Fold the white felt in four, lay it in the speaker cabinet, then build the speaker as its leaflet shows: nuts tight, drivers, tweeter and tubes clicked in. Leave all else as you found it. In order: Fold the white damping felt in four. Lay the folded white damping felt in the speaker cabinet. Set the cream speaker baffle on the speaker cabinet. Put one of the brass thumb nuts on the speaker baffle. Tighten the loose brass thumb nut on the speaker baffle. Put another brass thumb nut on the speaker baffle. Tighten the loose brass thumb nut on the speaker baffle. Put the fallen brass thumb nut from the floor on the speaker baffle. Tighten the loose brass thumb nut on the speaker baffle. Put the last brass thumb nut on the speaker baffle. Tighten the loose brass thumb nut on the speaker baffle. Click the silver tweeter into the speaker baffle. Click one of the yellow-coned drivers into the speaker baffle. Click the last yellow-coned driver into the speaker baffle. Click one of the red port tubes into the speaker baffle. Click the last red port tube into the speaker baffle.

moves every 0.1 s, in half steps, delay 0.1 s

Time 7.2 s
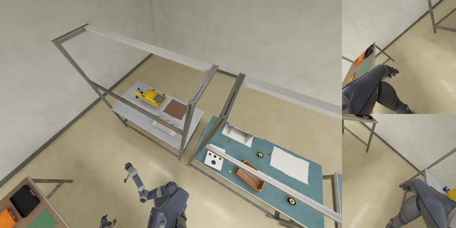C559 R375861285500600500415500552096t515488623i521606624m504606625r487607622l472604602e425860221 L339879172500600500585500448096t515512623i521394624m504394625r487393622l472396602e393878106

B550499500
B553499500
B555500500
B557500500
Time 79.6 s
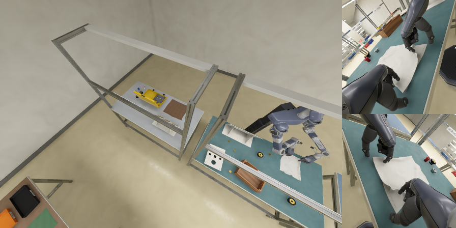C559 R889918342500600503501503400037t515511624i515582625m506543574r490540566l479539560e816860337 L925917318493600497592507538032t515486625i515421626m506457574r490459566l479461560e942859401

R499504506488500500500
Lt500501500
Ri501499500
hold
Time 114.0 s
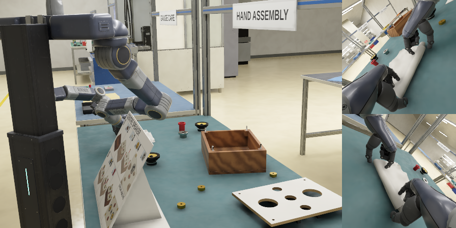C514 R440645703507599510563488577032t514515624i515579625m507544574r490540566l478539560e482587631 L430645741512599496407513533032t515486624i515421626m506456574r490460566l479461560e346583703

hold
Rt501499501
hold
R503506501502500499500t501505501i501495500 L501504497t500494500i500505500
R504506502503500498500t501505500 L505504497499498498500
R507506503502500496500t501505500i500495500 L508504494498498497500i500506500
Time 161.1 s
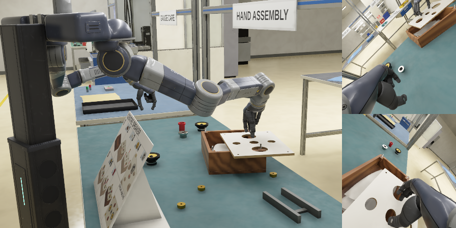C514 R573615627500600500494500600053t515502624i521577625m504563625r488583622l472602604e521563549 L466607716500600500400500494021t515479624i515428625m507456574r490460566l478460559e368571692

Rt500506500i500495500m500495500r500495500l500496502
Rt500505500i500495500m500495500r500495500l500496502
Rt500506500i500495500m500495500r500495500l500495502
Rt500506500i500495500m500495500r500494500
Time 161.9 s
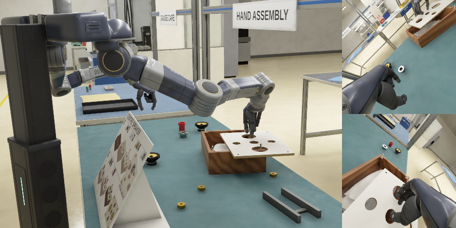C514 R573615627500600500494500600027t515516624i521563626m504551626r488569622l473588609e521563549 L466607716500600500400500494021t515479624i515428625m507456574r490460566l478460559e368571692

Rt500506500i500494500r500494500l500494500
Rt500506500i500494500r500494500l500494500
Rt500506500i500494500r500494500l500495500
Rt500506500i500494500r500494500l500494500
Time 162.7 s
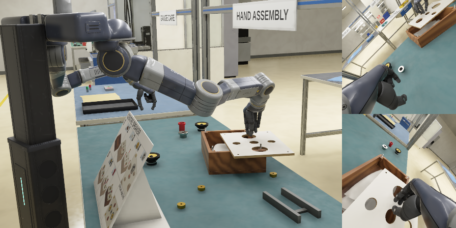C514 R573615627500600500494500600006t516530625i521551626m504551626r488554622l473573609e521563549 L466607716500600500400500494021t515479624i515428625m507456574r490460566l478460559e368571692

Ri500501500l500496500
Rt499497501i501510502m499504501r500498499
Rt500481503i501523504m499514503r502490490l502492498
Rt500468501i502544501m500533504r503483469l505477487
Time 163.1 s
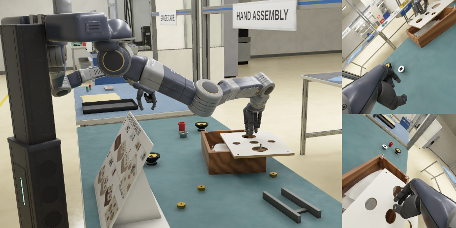C514 R573615627500600500494500600007t515532625i521555627m504553626r488550621l473569609e521563549 L466607716500600500400500494021t515479624i515428625m506456574r490460566l478460559e368571692

Rt501464498i502544497m502543500r502488453l507470468
Rt501474497m503539497r501500457l505479458
Rt501484497i501515496m502524496r500506477l502493465
Rt500491498m501512497r500504492
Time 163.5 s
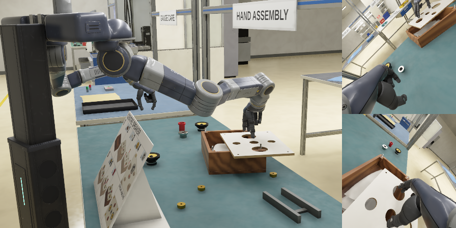C514 R573615627500600500494500600092t515494625i524602625m506599627r491538570l479537571e521563549 L466607716500600500400500494021t515479624i515428625m507456574r490460566l478460559e368571692

Rr499501498
Ri500501500
Rl500500499
Rt500505501i500491501m500494500
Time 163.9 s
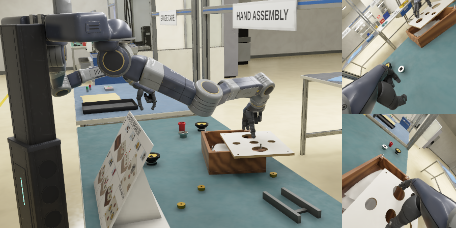C514 R573615627500600500494500600096t515488623i524606624m506606625r490540567l479539560e521563549 L466607716500600500400500494021t515479624i515428625m507456574r490460566l478460559e368571692

R499502498t500512501i500488501m500487500
R500504500i500487500m500487500
R500504500t500513500i500489500m500487500
R502504499t500513500i500488500m500487500
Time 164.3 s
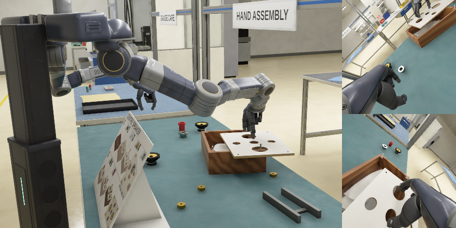C514 R573616628500600500494500600079t515499624i524592625m506594625r490540567l479539560e521563549 L466607716500600500400500494021t515479624i515428625m507456574r490460566l478460559e368571692

R502504499t500514500i500487500m500488500
R500504500t500503500i500499500m500499500
R500504500t500511500i499496500m500496500r500501498l500500499
R500504500t500502500i500497500m500496500r500500499
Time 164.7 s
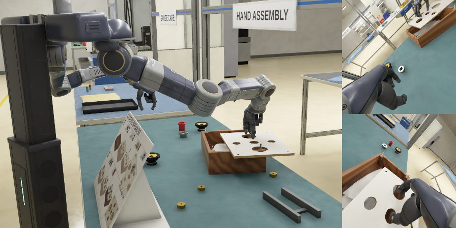C514 R574617628500600500494500600057t515511624i524582625m506584625r490540566l479539560e521564550 L466607716500600500400500494021t515479624i515428625m507456574r490460566l478460559e368571692

R500504500t500504500m500495500
R501504502t500504500
R501504502500502500500t501517497i499492499m500493498r500501498l501500498
R500502500t500499500i500499500m501500500r500500501l500500501
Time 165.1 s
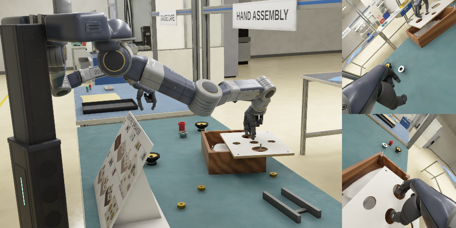C514 R574618628500600500494500600046t515517624i524578625m506579625r490540565l478539559e521564552 L466607716500600500400500494021t515479624i515428625m507456574r490460566l478460559e368571692

R500504500t500496500i500501500m500500501
R500504500t499491501
R500504500i500502500
R502504499l501500500
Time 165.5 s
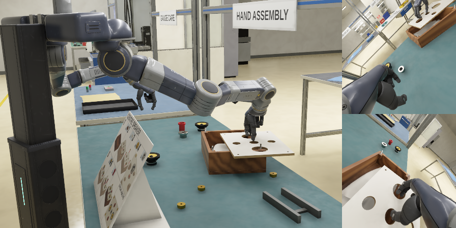C514 R575620629500600500495500600046t515517624i524577625m506578626r490540566l478539560e521564552 L466607716500600500400500494021t515479624i515428625m507456574r490460566l478460559e368571692

hold
hold
R497498499
R497508499
R497518499
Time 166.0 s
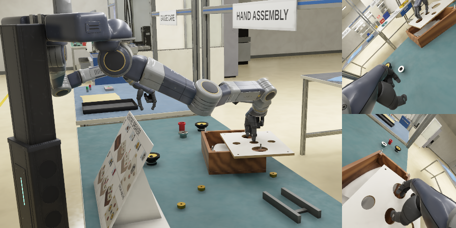C514 R575620629500600500495500600047t515516624i524577625m506578626r490540566l479539560e521564553 L466607716500600500400500494021t515479624i515428625m507456574r490460566l478460559e368571692

R497522499
R497522499
R497522499
R499518498
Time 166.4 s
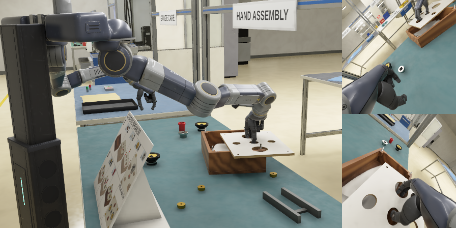C514 R575625629500600500495500600047t515516624i524577625m506578626r490540566l479539560e520565555 L466607716500600500400500494021t515479624i515428625m507456574r490460566l478460559e368571692

R499510498
hold
R496498498
hold
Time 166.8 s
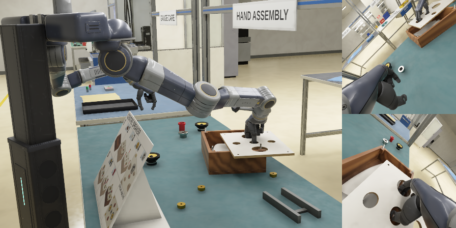C514 R575628629500600500495500600047t515516624i524577625m506578626r490540566l479539560e520566556 L466607716500600500400500494021t515479624i515428625m507456574r490460566l478460559e368571692

hold
Rt500504500i500496500m500495499
Rt500505500
Ri500495500m500495500
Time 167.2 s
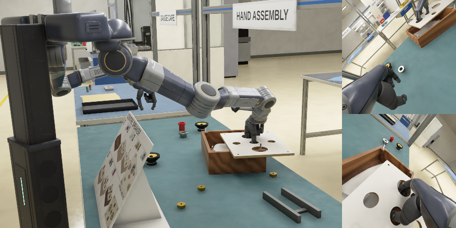C514 R575628629500600500495500600043t515518624i524576625m506575625r490540566l479539560e520566556 L466607716500600500400500494021t515479624i515428625m507456574r490460566l478460559e368571692

Rt500504500i500496500m500496500
Rt500504500i500496500m500496500
Ri500496500m500495500
Rt500504500i500496500m500495500
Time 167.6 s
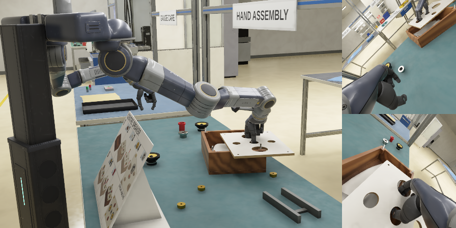C514 R575628629500600500495500600032t515523624i524570625m506570625r490540566l479539560e520566556 L466607716500600500400500494021t515479624i515428625m507456574r490460566l478460559e368571692

Rt500504500i500496500m500496500
Rt500504500i500496500m500495500
Rt500504500i500496500m500495500
Rt500504500i500496500m500495500
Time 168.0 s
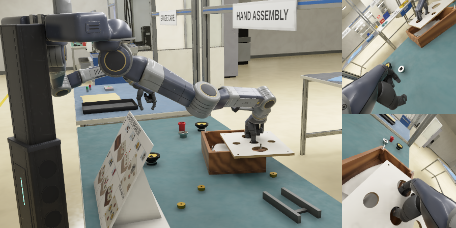C514 R575628629500600500495500600023t515527624i524566625m506564625r490540566l479539560e520566556 L466607716500600500400500494021t515479624i515428625m507456574r490460566l478460559e368571692

Rt500499500i500501500m500495500
Ri500501500m500495500
Rm500495500
Rt501514497i499493499m500495498r500501499l500500499
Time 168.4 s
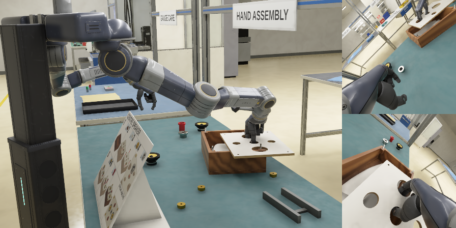C514 R575628629500600500495500600021t515526624i524566625m506559626r490540566l479539560e520566556 L466607716500600500400500494021t515479624i515428625m507456574r490460566l478460559e368571692

Rt502527491i498486496m500490494r500500497l500500497
Rt504536485i498482494m499486491l501500497
Rt503530487i498484494r500500497
Ri498484494r500500497l501501497
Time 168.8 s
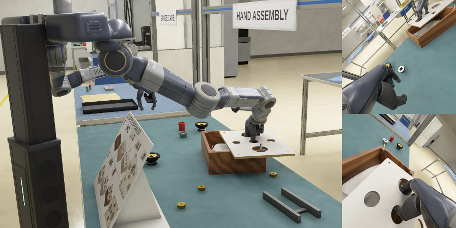C514 R575628629500600500495500600000t516540621i523559624m506551621r490540564l479539557e520566556 L466607716500600500400500494021t515479624i515428625m507456574r490460566l478460559e368571692

Rt501515495i498489496m500495499
Rt500508498i499492498m500498501r500500497
Rr500500497l500500498
Rt501511496l500500498
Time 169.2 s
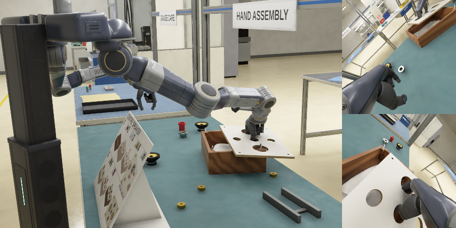C514 R575628629500600500495500600000t515540621i523558623m506551622r490540561l479540555e520566556 L466607716500600500400500494021t515479624i515428625m507456574r490460566l478460559e368571692

Rt501514494m500497498r500501497l500500498
Rt501512496l500501498
Rt501513495i498490496
Rt502516493i498489495m500496498r500501499
Rt501512496i499491497m500499500r500501499l500501499
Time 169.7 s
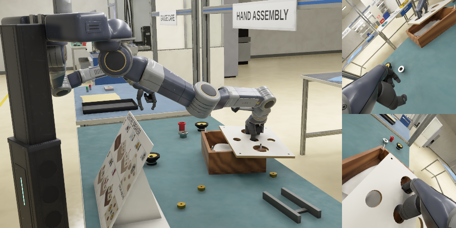C514 R575628629500600500495500600000t515540621i523558624m506550621r490541557l478541552e520566556 L466607716500600500400500494021t515479624i515428625m507456574r490460566l478460559e368571692

R497496499
R498494501i499493498r499501499
R497490502t502515494i498490496m499496498r499501499
R497488502t501512495i498492497m499498499
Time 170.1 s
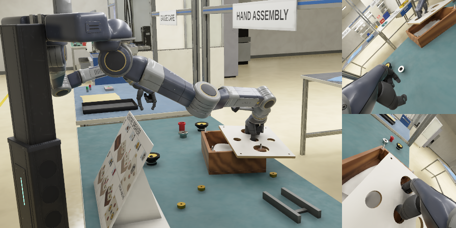C514 R575628629500600500495500600000t515539621i524557623m506551622r490542556l478542551e520566556 L466607716500600500400500494021t515479624i515428625m507456574r490460566l478460559e368571692

R498488501t502514495i498490497m500496499r500501499
R497490499t502515495m500495499
Rt503518493i498489497m500494498r500501500
R496496498t502514495i499492498m500497499
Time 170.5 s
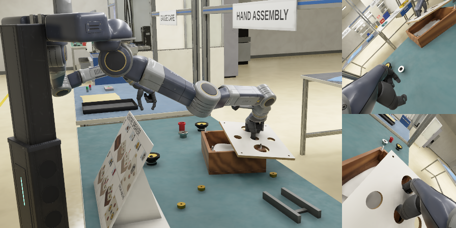C514 R575626630500600500495500600000t514540621i523555623m506550622r490543556l478542551e520566556 L466607716500600500400500494021t515479624i515428625m507456574r490460566l478460559e368571692

Rt503518493i499490496m500496498
R497496499t504522491i498487495m499494497
R497490499497504495500t504524489i498487494m499493496
R497482499491506490500t504524489i498487495m499492496
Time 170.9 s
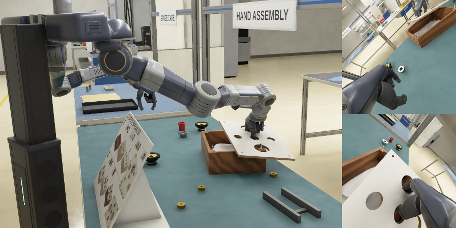C514 R575626630500600500495500600000t514540621i523555623m506550622r490543556l478542551e520566556 L466607716500600500400500494021t515479624i515428625m507456574r490460566l478460559e368571692

R496480501488508489500
R498480501488508489500
R498480501488508489500e509480496
R497478499488508489500t503523489i497492497m499491496
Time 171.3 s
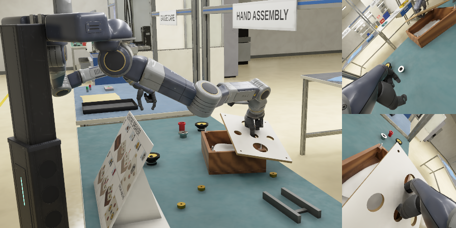C514 R575623630508599491500509600000t515542621i523550622m506549622r490543556l478542551e521564553 L466607716500600500400500494021t515479624i515428625m507456574r490460566l478460559e368571692

R499478498488508489500
R497482499488506489500
R497486499491504494500t503523489i498489496m499491495
hold
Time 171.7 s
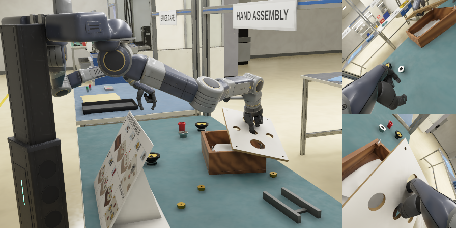C514 R576619629515597482507517598000t515543621i522551622m506548623r490543556l478542551e522561551 L466607716500600500400500494021t515479624i515428625m506456574r490460566l478460559e368571692

Rt503524488i499488495m498490494
Rt503525488
R497498499
R498502504504498502500m498490494
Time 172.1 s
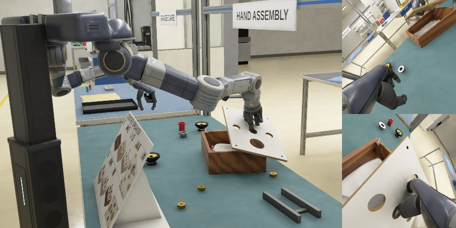C514 R576618629515597480508519598000t516542621i523550622m507547622r490543556l478542551e523560552 L466607716500600500400500494021t515479624i515428625m507456574r490460566l478460559e368571692

R497506507508498504500t502525488i497490496
R496508508508498504500
R497508509507496507500
R495510511507496507500
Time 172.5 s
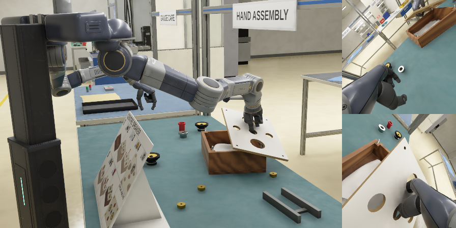C514 R576620631513598484506516599000t515542621i524551623m507547622r490543556l478542551e522561553 L466607716500600500400500494021t515479624i515428625m507456574r490460566l478460559e368571692

R495510511509496506500
R497510509509496506500
R497510509509498506500
R497508509509498506500i497489495m498489493
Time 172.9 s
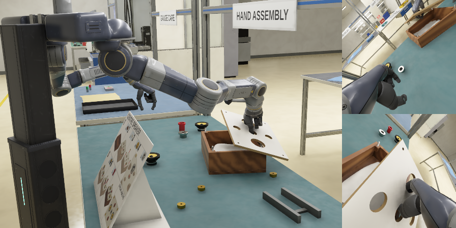C514 R576623633509599489502511599000t515542622i524551623m507547622r490543556l478542551e521563556 L466607716500600500400500494021t515479624i515428625m506456574r490460566l478460559e368571692

R496508508509496506500
R496508508509496506500
R496510508510498508500
R497510509510498508500
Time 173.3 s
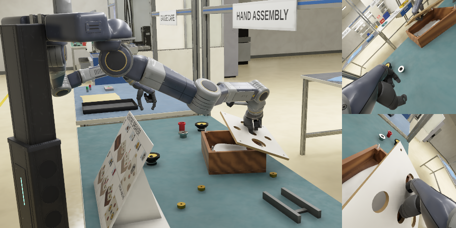C514 R575625635505600494500506600000t515542621i524550623m506547622r490543555l478542551e521564559 L466607716500600500400500494021t515479624i515428625m507456574r490460566l478460559e368571692

R497508509509496506500
R497504507
Ri497490496m498488492
hold
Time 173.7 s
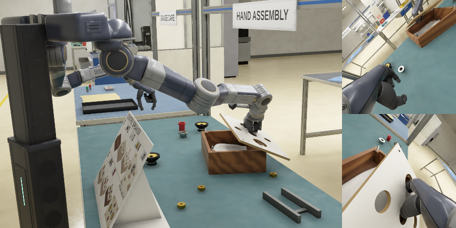C514 R575628638500600499497501600000t515543621i524550622m506547622r490543555l478542551e520564563 L466607716500600500400500494021t515479624i515428625m507456574r490460566l478460559e368571692

R498496497
R498498497t501518492i498492497m498491494
Rt500506498i499497499m499497498
Rt500499500i500501500m500501500
Rt500498500i500502500m500502500
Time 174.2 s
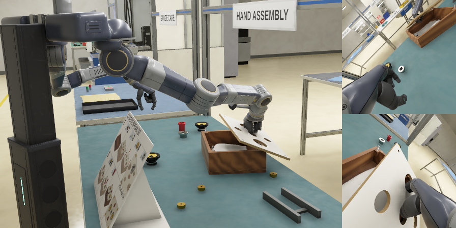C514 R575628638500600499497501600000t516542622i523551623m507547622r490543555l478542551e520564563 L466607716500600500400500494021t515479624i515428625m506456574r490460566l478460559e368571692

Rt500497500i500503500m500503500
Rt499496500i500503500m500504500
Rt499485501i502515501m501517501r500498504l500498504
Rt499474501i502524501m500526501r500499505l500499503
